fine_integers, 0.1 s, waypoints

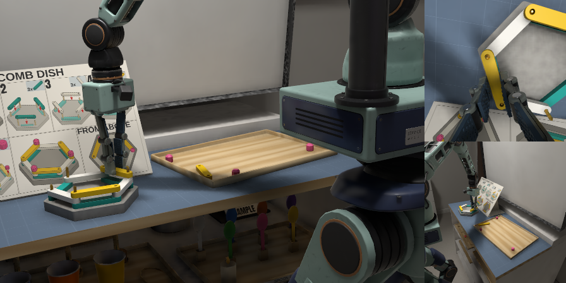R 453 357 70, 0 0 -100, -40 92 0, 17. Base. Camera -672 683 416, 86 -43 -26, -46 -89 -4
45282,35674,6956,-6337,30753,-1,1691,0,0,0

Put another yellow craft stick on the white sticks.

45299,35688,6675,-6335,30746,11,10,-4,-12,-1
